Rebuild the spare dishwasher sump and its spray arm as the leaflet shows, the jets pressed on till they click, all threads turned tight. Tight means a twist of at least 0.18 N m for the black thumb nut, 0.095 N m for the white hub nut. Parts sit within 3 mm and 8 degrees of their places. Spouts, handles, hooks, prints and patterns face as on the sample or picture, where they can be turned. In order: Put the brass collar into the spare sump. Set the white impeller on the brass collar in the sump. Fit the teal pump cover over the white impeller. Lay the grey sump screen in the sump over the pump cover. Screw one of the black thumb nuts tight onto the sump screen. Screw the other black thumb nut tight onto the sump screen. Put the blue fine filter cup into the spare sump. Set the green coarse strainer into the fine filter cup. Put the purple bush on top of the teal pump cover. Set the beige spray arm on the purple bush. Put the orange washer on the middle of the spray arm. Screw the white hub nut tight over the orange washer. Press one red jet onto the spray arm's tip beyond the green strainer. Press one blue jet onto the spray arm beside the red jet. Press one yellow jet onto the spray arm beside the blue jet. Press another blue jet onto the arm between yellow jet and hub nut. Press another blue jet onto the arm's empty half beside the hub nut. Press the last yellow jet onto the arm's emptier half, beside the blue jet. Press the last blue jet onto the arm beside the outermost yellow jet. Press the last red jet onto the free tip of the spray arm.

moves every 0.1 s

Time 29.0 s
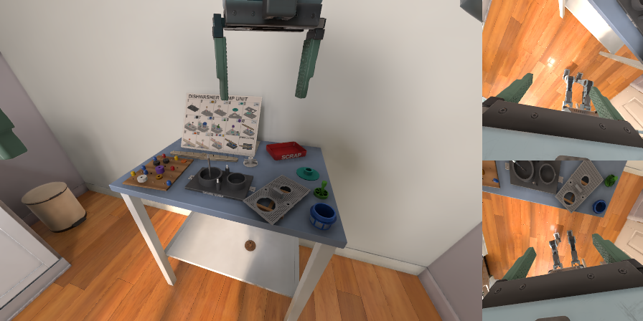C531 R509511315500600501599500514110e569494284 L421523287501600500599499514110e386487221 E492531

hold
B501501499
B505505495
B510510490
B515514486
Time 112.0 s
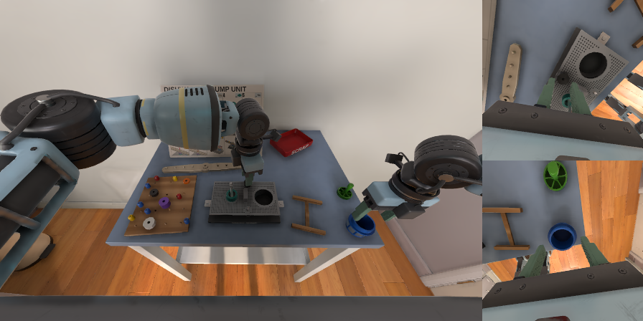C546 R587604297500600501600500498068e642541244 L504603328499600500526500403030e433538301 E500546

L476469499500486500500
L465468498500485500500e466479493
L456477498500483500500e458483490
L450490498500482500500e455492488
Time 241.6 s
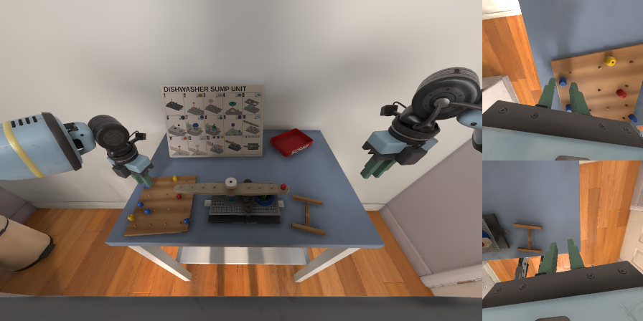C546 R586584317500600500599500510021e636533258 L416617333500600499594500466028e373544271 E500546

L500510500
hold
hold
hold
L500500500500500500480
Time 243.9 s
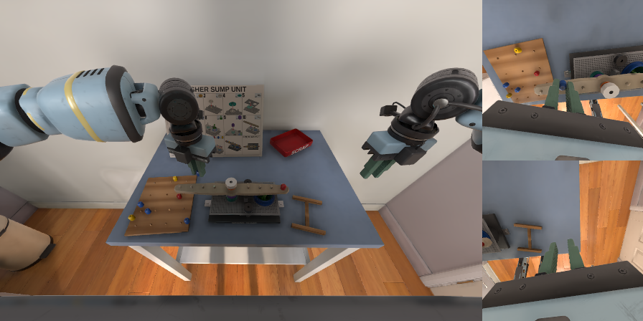C546 R586584317500600500599500510021e636533258 L472591325500600499594500466014e402531293 E500546

L553488492e542492515
L554491492e545493513
L554496492e547496511
L555501492
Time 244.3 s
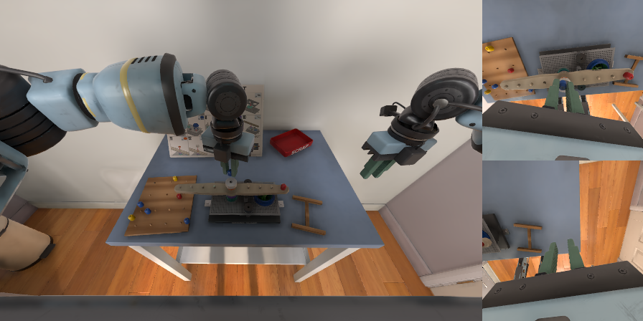C546 R586584317500600500599500510021e636533258 L496587321500600499594500466014e422528299 E500546

L554506492
L552510493
L548511493
L533514495e531506499
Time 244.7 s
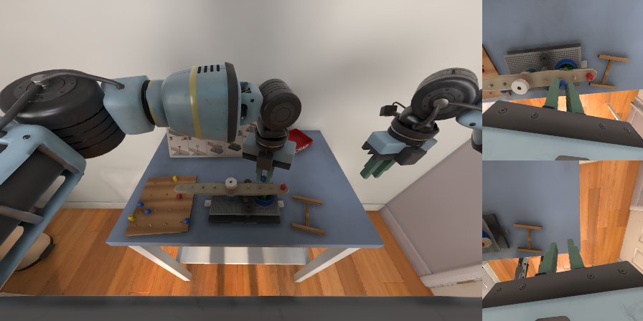C546 R586584317500600500599500510021e636533258 L518591318500600499594500466014e443531301 E500546

L516515498
L504511500
hold
hold
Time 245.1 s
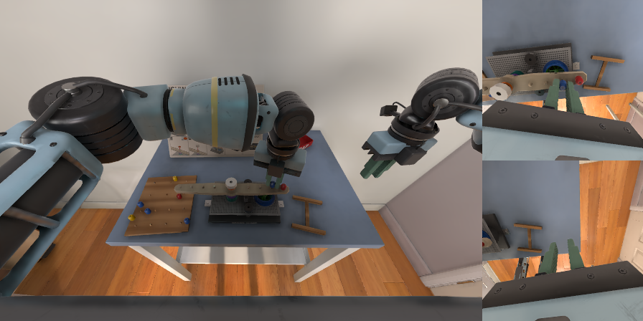C546 R586584317500600500599500510021e636533258 L523595317500600499594499466014e448533300 E500546

hold
hold
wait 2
L500501500
L500503500500499500500
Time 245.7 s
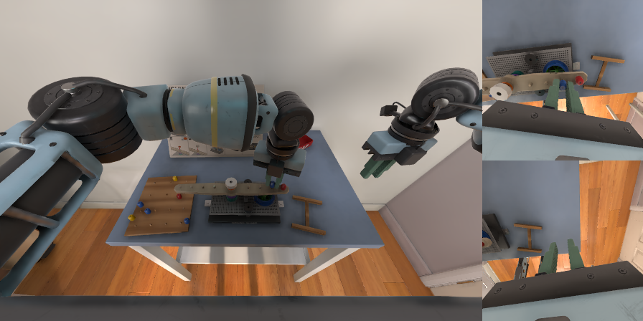C546 R586584317500600500599500510021e636533258 L522595317500600499594499466014e447533300 E500546

L500505500
L500506500
L501508500500500502500
L501510500500500504500
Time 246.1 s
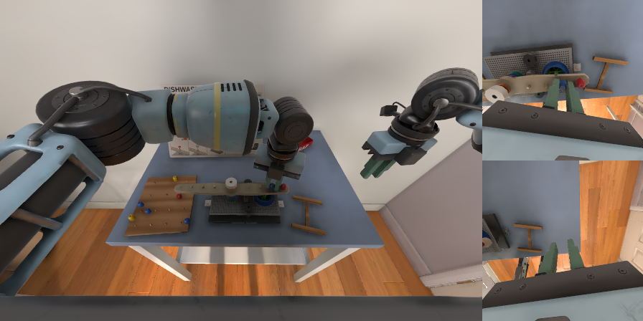C546 R586584317500600500599500510021e636533258 L523598317498600499594501467014e448534300 E500546

L501510500500500504500
L501510500500500503500
L501508500
hold
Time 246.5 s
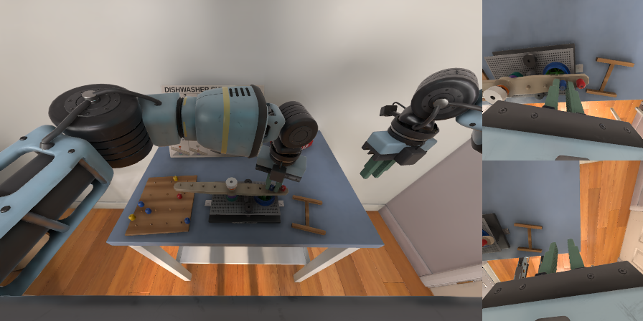C546 R586584317500600500599500510021e636533258 L523600317494600499594505467014e452535300 E500546

hold
hold
hold
L501496500500500496500
L500486500500500494500
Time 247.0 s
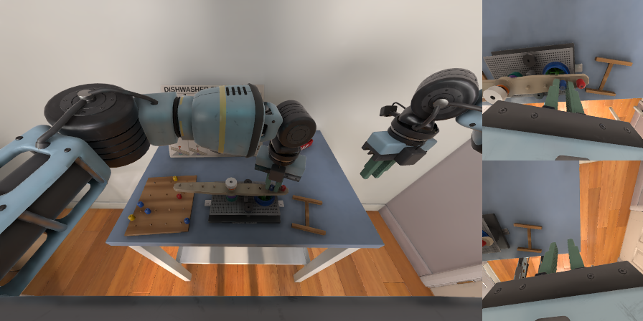C546 R586584317500600500599500510021e636533258 L522598317498600499594502467014e450535300 E500546

L500485500500500495500
hold
hold
hold
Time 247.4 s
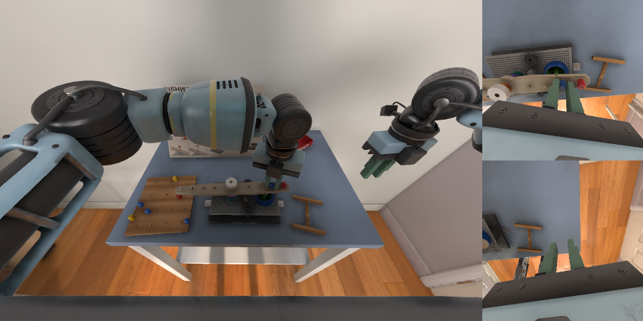C546 R586584317500600500599500510021e636533258 L522596317501600499594499467014e447534301 E500546

hold
L501502500
L501506500500500500510
L501505499500500500509
hold
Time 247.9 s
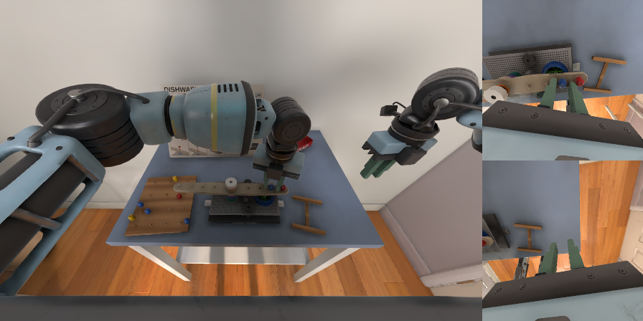C546 R586584317500600500599500510021e636533258 L523598317501600499594499467024e447535301 E500546

hold
hold
hold
hold
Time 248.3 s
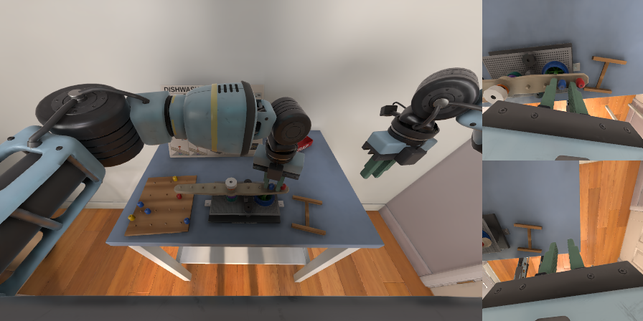C546 R586584317500600500599500510021e636533258 L523598317501600499594499467023e447535301 E500546

hold
hold
hold
hold
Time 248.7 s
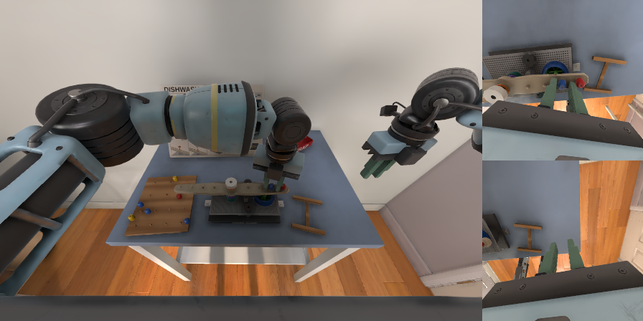C546 R586584317500600500599500510021e636533258 L523598317501600499594499467023e447535301 E500546

L494489502e494489499
L485479505500500500505
L469478509
L454485513500500501500
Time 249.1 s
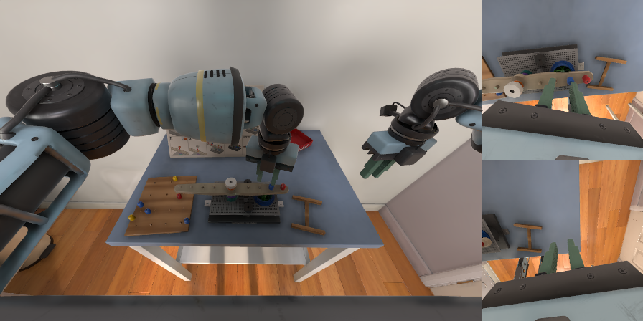C546 R586584317500600500599500510021e635533258 L515591319501600499594499467028e440531301 E500546

L447489515
L446493515e453496495
L447499515e455500493
L447505515e457503491
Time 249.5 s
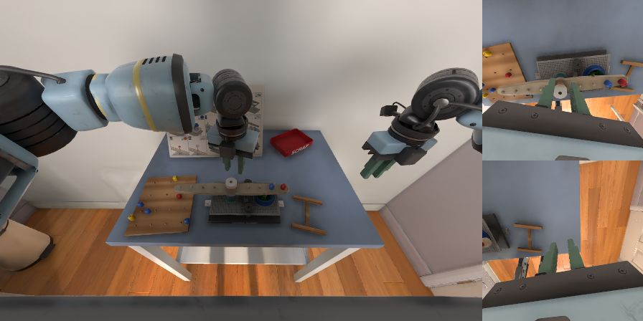C546 R586584317500600500599500510021e636533258 L492588326500600500594500467028e420529299 E500546

L447512515e458506489
L448517515
L449519515
L450519515
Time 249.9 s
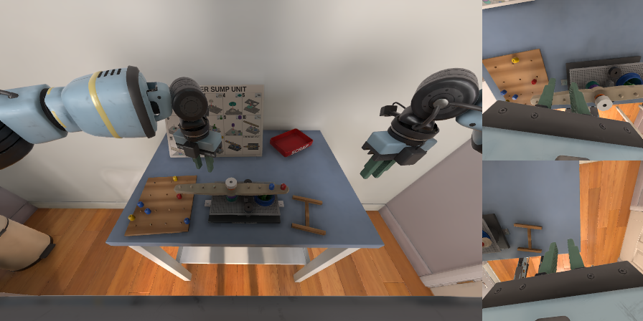C546 R586584317500600500599500510021e636533258 L469595332500600500594500467028e403534294 E500546

L450520514e470510486
L450520515e472510485
L451520515e476510486
L455521513e480510487
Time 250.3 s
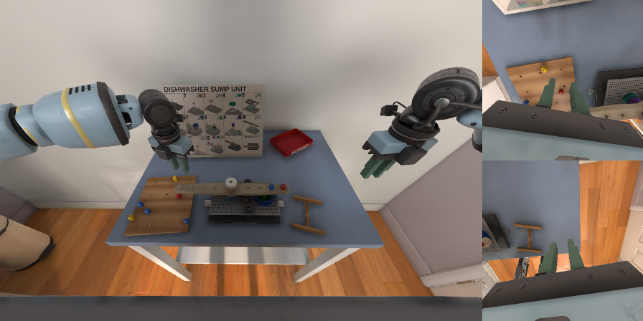C546 R586584317500600500599500510021e636533258 L450602337500600499594500467028e390538287 E500546

L469522509
L484520505
L495512502
L499504501
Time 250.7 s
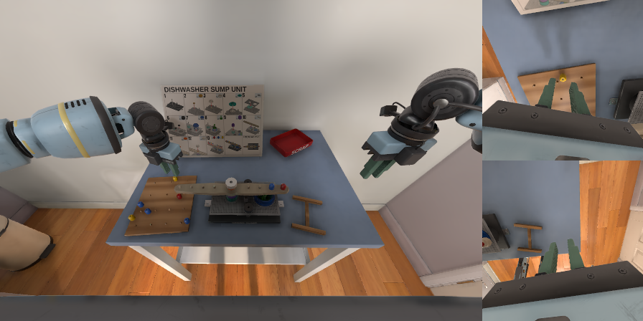C546 R586584317500600500599500510021e636533258 L438612341500600499594500467028e387542285 E500546

hold
hold
hold
L501509500
L500518500
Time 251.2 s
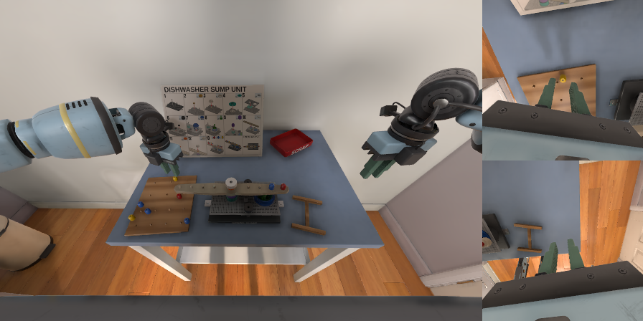C546 R586584317500600500599500510021e636533258 L438613341500600500594500467028e387543285 E500546

L500521500
L500517500
L500510499
L500503500
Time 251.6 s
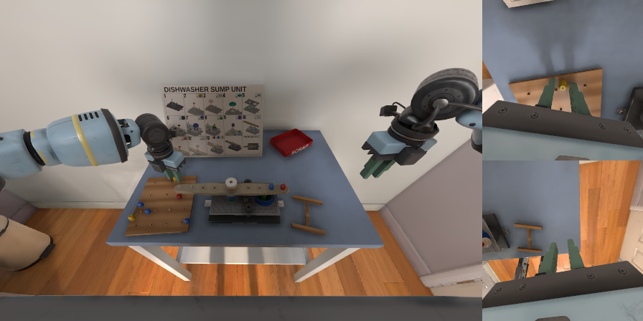C546 R586584317500600500599500510021e636533258 L438620341500600499594500467028e388547286 E500546

hold
hold
L500500500500500500480
hold
hold
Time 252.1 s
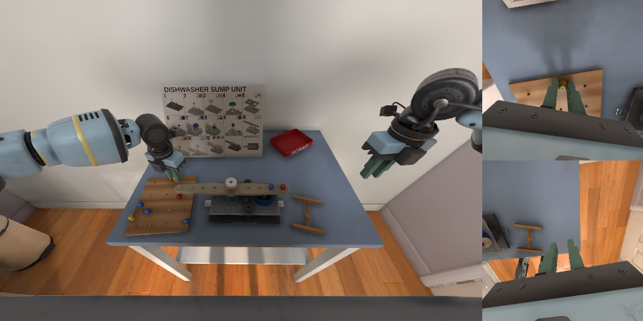C546 R586584317500600500599500510021e636533258 L438620341500600500594500467018e388547286 E500546

hold
hold
hold
L504488498
L511476496e502486502
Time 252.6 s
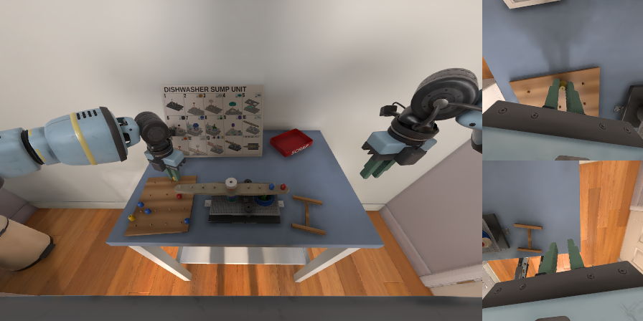C546 R586584317500600500599500510021e636533258 L440617340500600500594500467014e388546286 E500546

L525470492e507483505
L538472487e515485510
L544472486e520486512
L545475485e523488513
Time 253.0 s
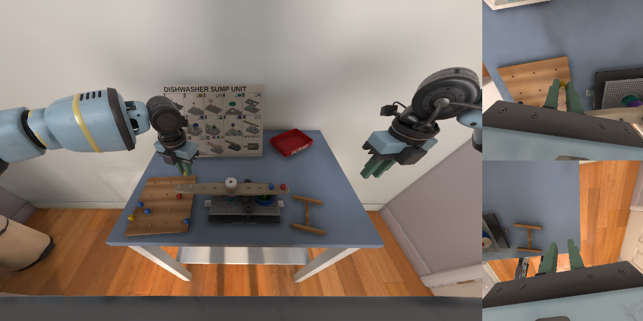C546 R586584317500600500599500510021e636533258 L456604335500600500594500467014e393539289 E500546

L546475486e526486513
L545476485
L546475485
L546477485
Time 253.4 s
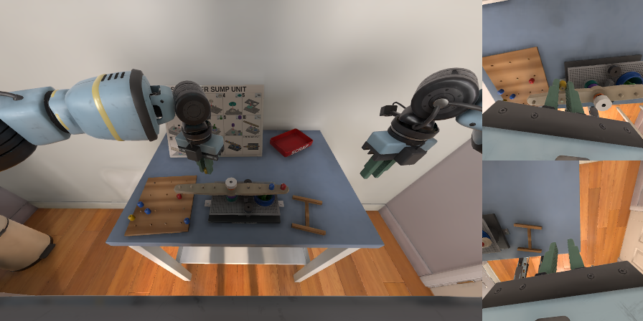C546 R586584317500600500599500510021e636533258 L476594329500600500594500467014e405533295 E500546

L547479485
L548484485e537488509
L550491485e541490508
L551498484e543496507
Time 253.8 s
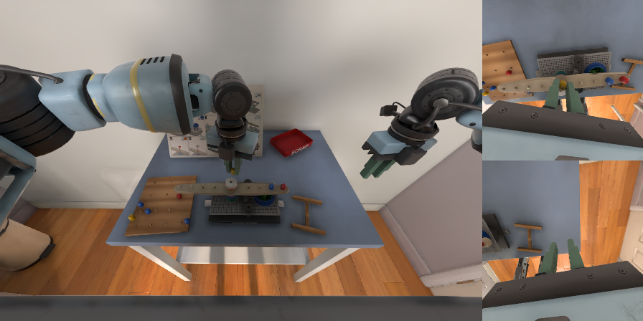C546 R586584317500600500599500510021e636533258 L498588322500600500594500467014e422529299 E500546

L549507484e543503506
L544513486e539507504
L529516491e527510503
L514516496e512507501
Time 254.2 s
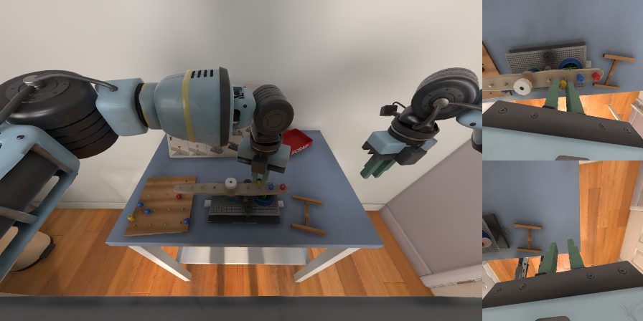C546 R586584317500600500599500510021e635532258 L513593317500600499594500467014e438531301 E500546

L504511499e504506501
Le501501500
hold
hold
